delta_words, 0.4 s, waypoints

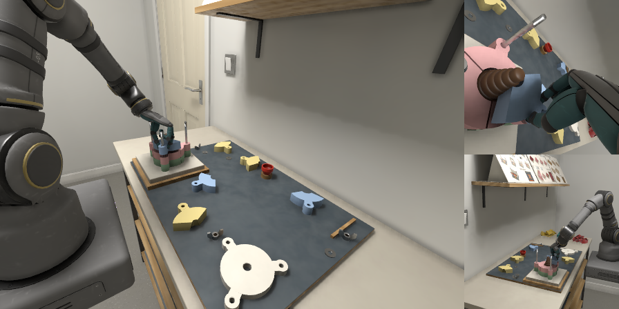R -206 283 612, 5 97 -24, 100 -4 1, 8, tips 14 25 104, 13 53 105, 5 38 52. Base. Camera 409, 2 45 90, 100 -5 0

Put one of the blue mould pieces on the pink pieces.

R left 1 down 10 tipaway 0 close 8t504529487i504472486m500500500 B500500500
